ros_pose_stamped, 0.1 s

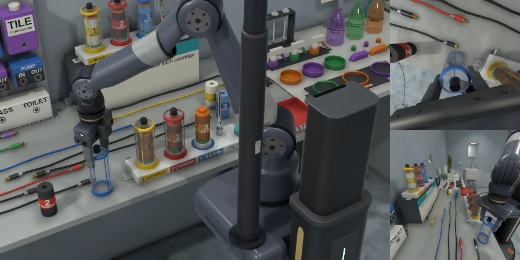R 330 360 918, 1 0 -100, 55 -84 1, 57. Base. Camera -965 821 1949, 70 -41 -58, -52 -86 -2
pose: {position: {x: 0.3304, y: 0.3598, z: 0.9179}, orientation: {x: 0.958, y: 0.285, z: 0.002, w: 0.003}}
gripper: {position: 0.0570}
base: {forward: 0.0000, left: 0.0000, turn_left: 0.000}

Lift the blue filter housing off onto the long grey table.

pose: {position: {x: 0.3298, y: 0.3596, z: 0.9182}, orientation: {x: 0.958, y: 0.285, z: -0.001, w: -0.002}}
gripper: {position: 0.0740}
base: {forward: 0.0001, left: 0.0000, turn_left: 0.000}
